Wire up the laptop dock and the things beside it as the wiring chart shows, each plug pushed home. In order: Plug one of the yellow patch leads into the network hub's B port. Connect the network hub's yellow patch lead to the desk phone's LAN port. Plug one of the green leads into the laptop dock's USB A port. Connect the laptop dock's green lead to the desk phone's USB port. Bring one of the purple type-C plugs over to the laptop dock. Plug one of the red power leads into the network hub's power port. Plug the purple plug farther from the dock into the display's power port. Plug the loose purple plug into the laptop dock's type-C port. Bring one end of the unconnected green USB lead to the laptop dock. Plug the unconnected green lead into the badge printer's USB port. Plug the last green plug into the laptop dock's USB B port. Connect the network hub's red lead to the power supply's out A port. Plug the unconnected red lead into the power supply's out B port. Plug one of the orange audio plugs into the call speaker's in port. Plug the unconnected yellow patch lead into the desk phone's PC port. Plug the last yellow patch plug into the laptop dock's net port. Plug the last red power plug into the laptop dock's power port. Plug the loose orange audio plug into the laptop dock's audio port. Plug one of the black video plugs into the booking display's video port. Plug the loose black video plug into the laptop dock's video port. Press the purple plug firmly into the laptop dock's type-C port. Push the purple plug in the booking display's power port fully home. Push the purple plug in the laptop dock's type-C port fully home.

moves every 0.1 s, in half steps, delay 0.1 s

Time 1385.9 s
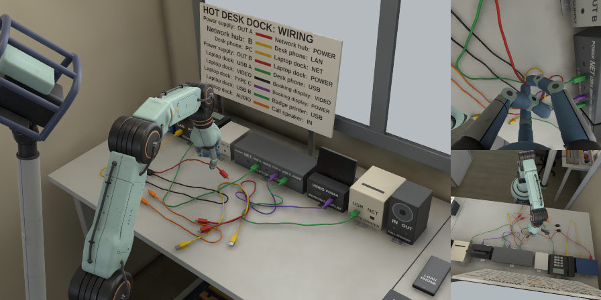C535 R470771614508600499600492495015t500529602i509503646m492504646e432691536

R484506500501468486500
R484508500503468485500
R483508498504468486500
R486510499503470489500
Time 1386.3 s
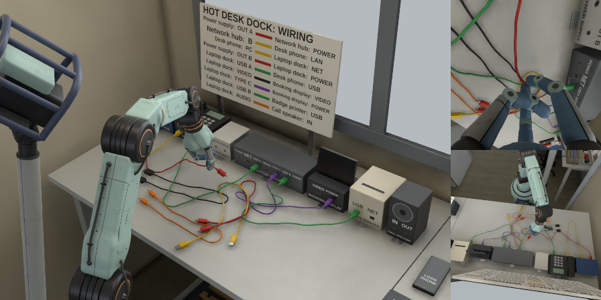C535 R467772614519598504596480518015t500528602i509503646m492504646e429688533

R487514501504470491500
R487518501503472494500
R489518502502476496500
R493522504501478497500
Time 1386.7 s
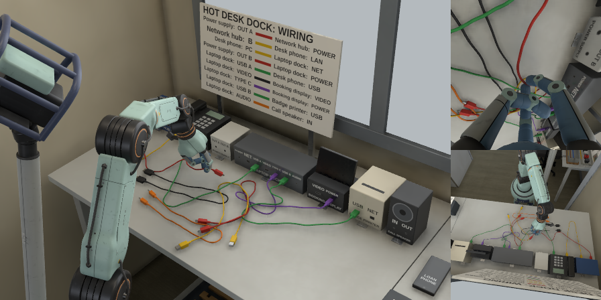C535 R464776614525596511588473539015t500529602i509503647m492504646e427685529

R494526506498480501500
R495528507498484504500
R498528508498486504500
R500528507498488504500
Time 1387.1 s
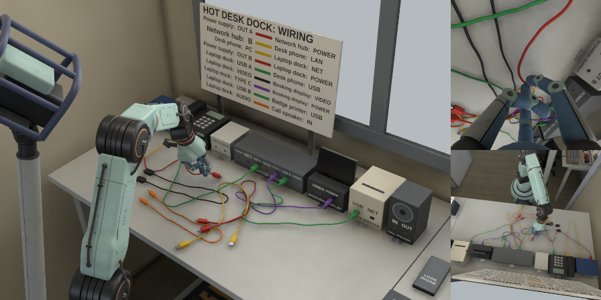C535 R463781616522596514582474551015t500528602i509503647m492504646e427686530

R500526507498490504500
R501524506498492504500
R500514504498494504500
hold
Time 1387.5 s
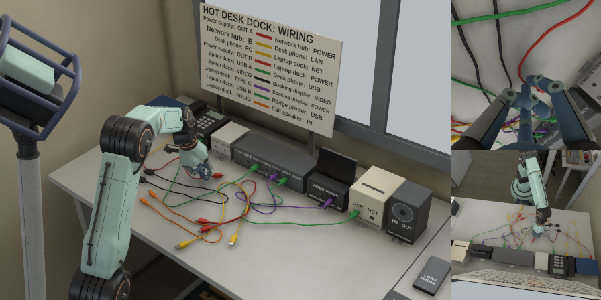C535 R463787617519597514578477558015t500529602i509504647m492504646e429688534

hold
hold
hold
hold
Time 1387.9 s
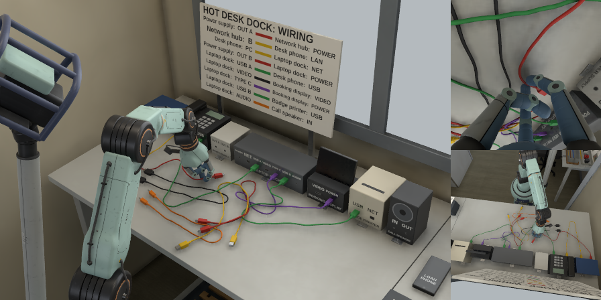C535 R463787618518598513577478560015t500529602i509504647m492504646e429689534

Ri508506500m492506500
hold
hold
hold
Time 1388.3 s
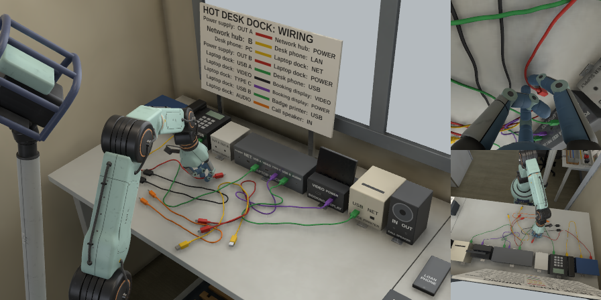C535 R463787618518598513577478559023t500528602i514507646m487507646e429689534

hold
hold
Rm499500500
hold
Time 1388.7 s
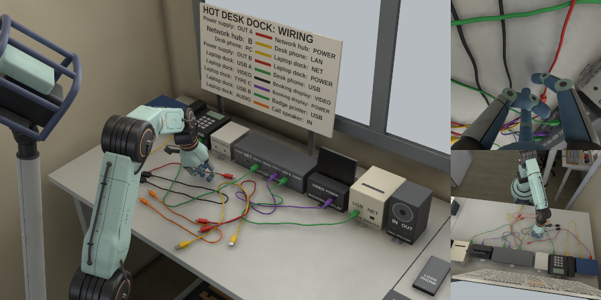C535 R463787618518598513577478559028t500529602i517509647m484510646e429689534

hold
R503484501
R511464503500504500500
R529450511502518499500
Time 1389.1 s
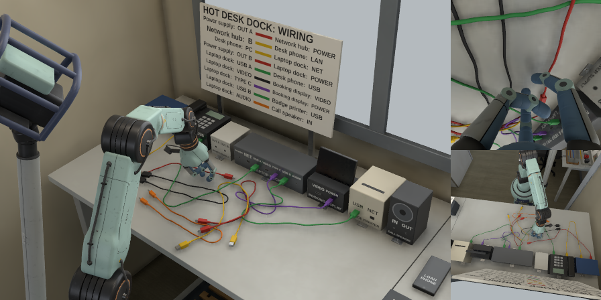C535 R463786618518598513577478560029t500529602i517509647m483510646e429689534

R549450520500532500500
R554480522500542500500
R549514520502544499500
R530528512502530499500
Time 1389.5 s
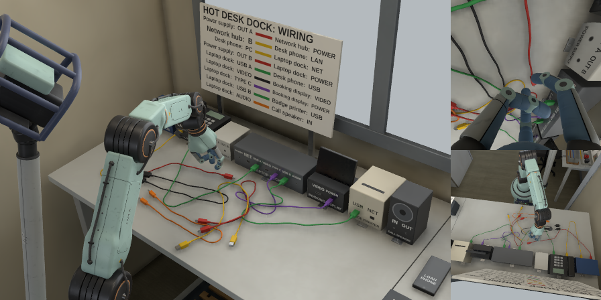C535 R472777621520598510588478542029t500529602i517509647m483510646e431691537

R512526505
R501514502
hold
R500500500500500500500
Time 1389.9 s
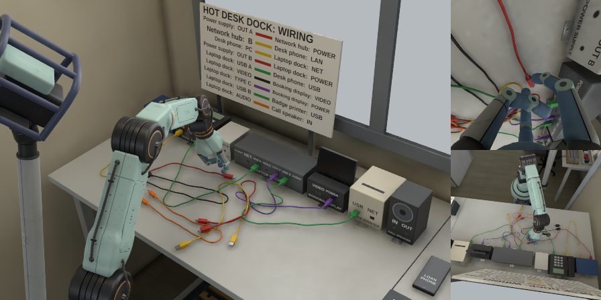C535 R476782622521597507593477529029t500529602i517509647m483510646e433694541

hold
hold
hold
R504500500500512500500
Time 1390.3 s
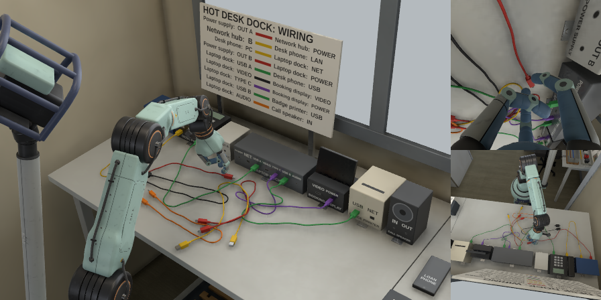C535 R476782622521597507593477529028t500528602i517509647m483510646e433694541

R512500500500526500500
R514500501500544500500
R516502500500560500500
R516502500500562500500
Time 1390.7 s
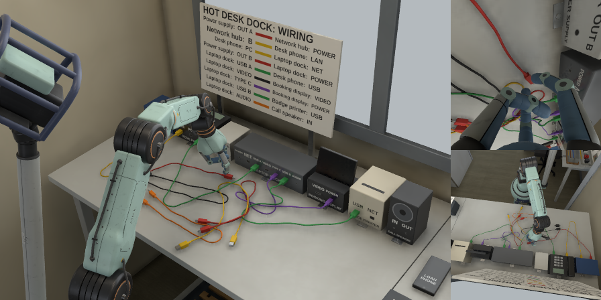C535 R478782622522597502597477504029t500529602i517509647m483510646e434696543

R516500500500556500500
R514500501500540500500
R512500500498522501500
R506500499499508498500
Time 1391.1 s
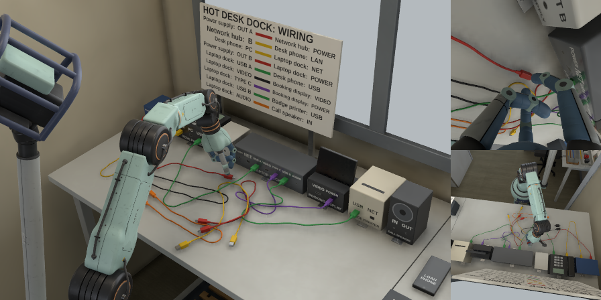C535 R482782622521597493593478470029t500528602i517509647m483510646e436701548

R503500501499502498500
R500500500500500500500
hold
hold
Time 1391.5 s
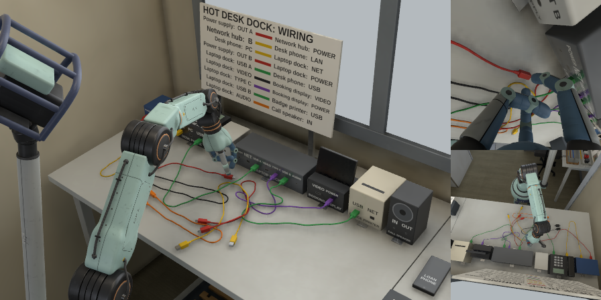C535 R482782622521597492592477468029t500529602i517509647m483510646e436702549

hold
R498500501
R497502502
R495506503500498500500
R494508501500496500500
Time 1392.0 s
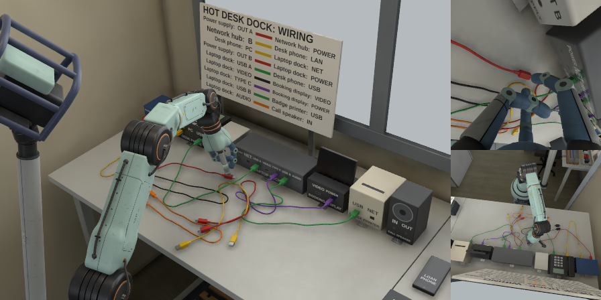C535 R482782622521597492592477468029t500529602i517509647m483510646e436702549

R492508502500496500500
R492506502500496500500
R493508504500496500500
R495508503501496502500
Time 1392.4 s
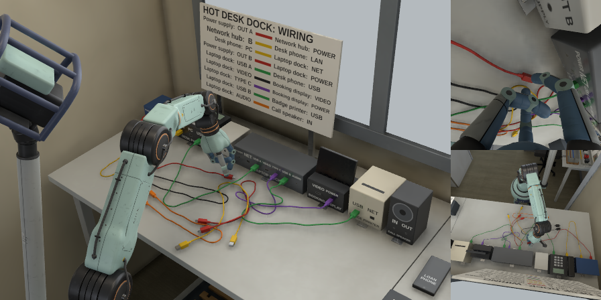C535 R480784623522597493593477470028t500528602i517509647m483510646e436702549

R494508501501496502500
R496508500500498500500
R498510501
R500510500
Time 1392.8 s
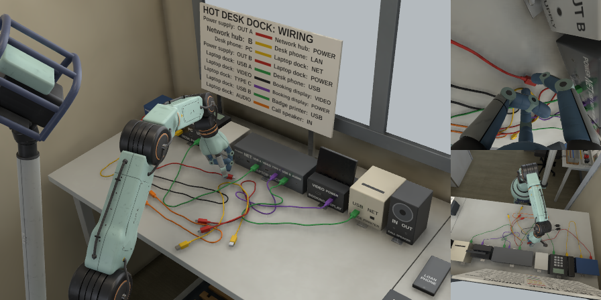C535 R479786623521597494594478473029t500529602i517509647m483510646e436702549

R500510500
R500510500
R500512500
R500512500
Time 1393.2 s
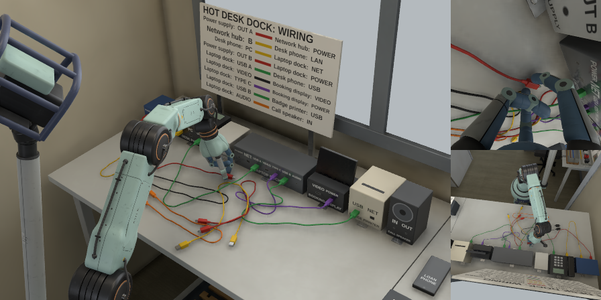C535 R479788623521597494594478473028t500528602i517509647m483510646e436703550

R500512500
R500500500
Rm500500501
hold
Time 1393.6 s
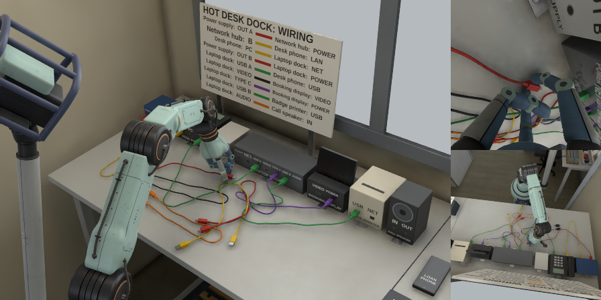C535 R479789623522597494593478473029t500529602i517509646m483510646e436703550

hold
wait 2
R500500500
R500498500
hold
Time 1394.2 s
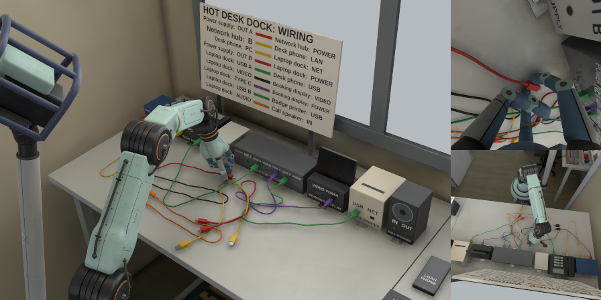C535 R479789623521597494594478473029t500529602i517510647m484510647e436703550

hold
hold
hold
Ri492495500m508495500
hold
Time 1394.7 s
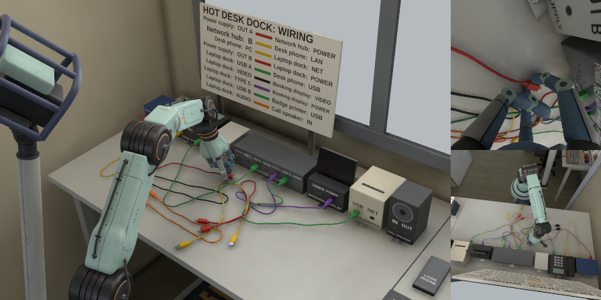C535 R479789623521597494594478473028t500529602i517509647m484509647e436703550

Ri493496500
Ri492497499m509496498
Ri488497497m512494495
Ri485496495m515493493
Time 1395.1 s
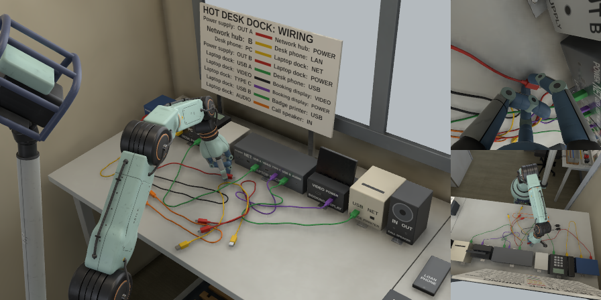C535 R479789623522597494594478473021t500529602i513505649m488507649e436703550

Ri482496492m518492490
Ri480496489m520494488
Ri480498489m522496487
Ri480499489m524499487
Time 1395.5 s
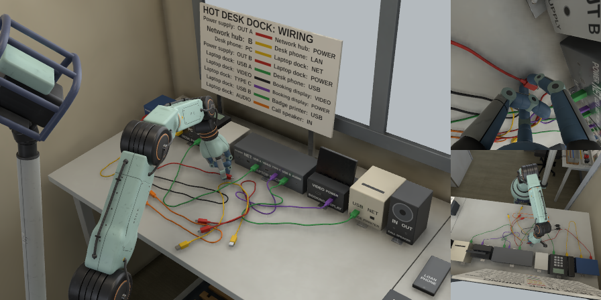C535 R479789623522597494593478472019t500529602i511504648m488502647e436703550

Ri479500488m526502486
Ri477500487m527504485
R500500500
R502490492500498500500
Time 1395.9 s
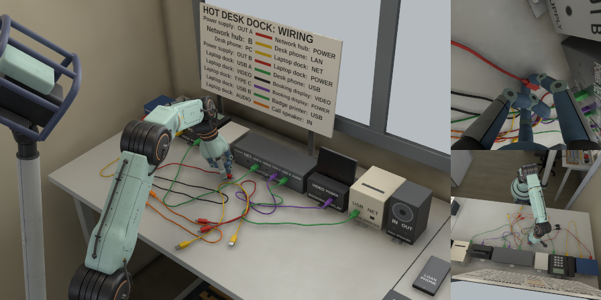C535 R479789623521597494594478473020t500529602i513507648m491506647e436703550

R504480484
R503474482500496500500
R503474482500494500500
R502472483499490498500
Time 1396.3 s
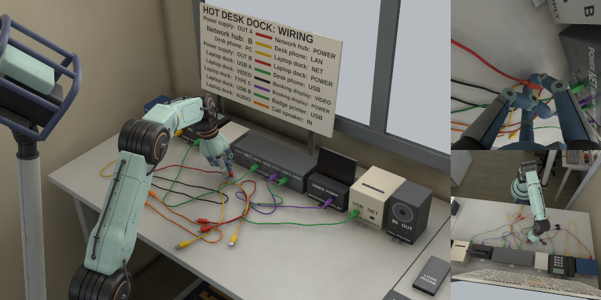C535 R480785620522597494594478475022t500529602i514508648m492509646e435700547

R495470484497486499500
R489472490498480501500
R487474494500476500500
R483476498500470500500
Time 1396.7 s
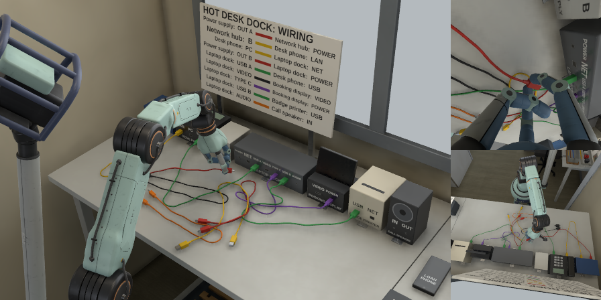C535 R478779617522597497597477487022t500528602i514508648m492509646e434696542

R477478504500466500500
R476482510500466500500
R475484512500466500500
R474488515500466500500
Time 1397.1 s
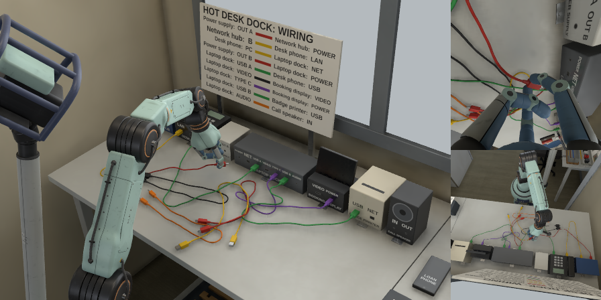C535 R474774619523597503597477512022t500529602i514508648m492509646e431692538

R472492519498466501500
R474494522499468503500
R476496523501470502500
R481498523502472499500
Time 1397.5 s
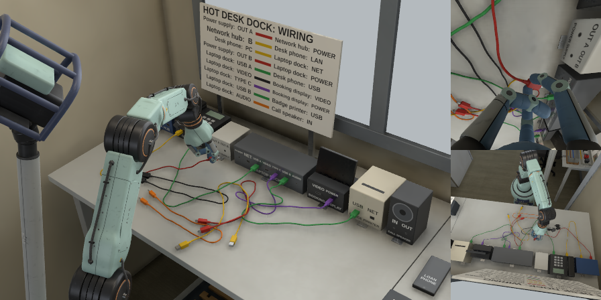C535 R468772623521598508591478536022t500529602i514508648m492509646e430691538

R486500524500472500500
R492502526500474500500
R495504524500476500500
R501502522500476500500
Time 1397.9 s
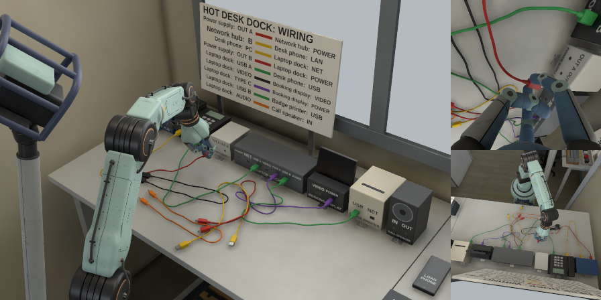C535 R465773629519597512581478554022t500529602i514508648m492509646e429692540

R507504524500476500500
R510504522501478502500
R514504520503478501500
R515502517502480499500
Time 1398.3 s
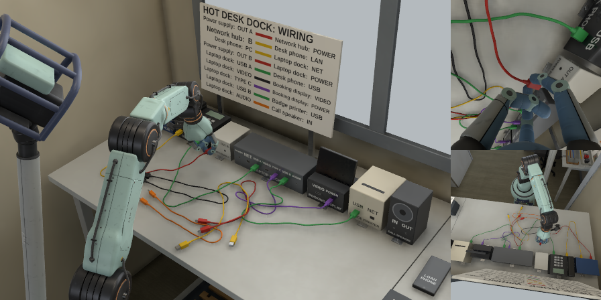C535 R467773634516598515570478568022t500529602i514508648m492509646e430695543

R511502515500484500500
R508502509
hold
hold
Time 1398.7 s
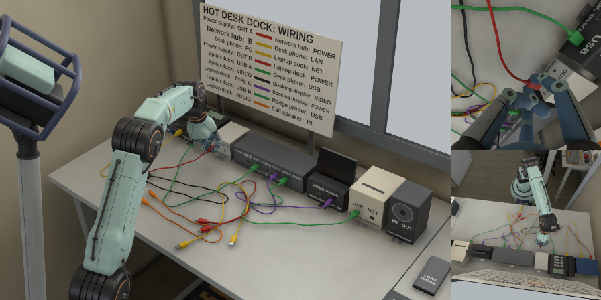C535 R469774636514597517564478574022t500528602i514508648m492509646e432697545

hold
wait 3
R496506505502500499500
R492512509503500498500
R489516513505500497500
